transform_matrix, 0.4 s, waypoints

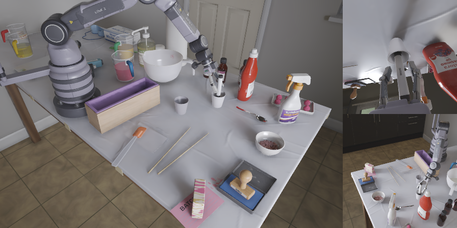R 349 515 97, 49 22 -84, -38 92 1, 44. Camera 983 -146 633, -66 44 -61, 55 83 0
matrix: -0.781 -0.384 0.493 0.349 -0.317 0.923 0.217 0.515 -0.539 0.013 -0.842 0.097; gripper: 0.044

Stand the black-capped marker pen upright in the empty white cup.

matrix: -0.780 -0.385 0.493 0.335 -0.318 0.923 0.217 0.509 -0.539 0.013 -0.842 0.130
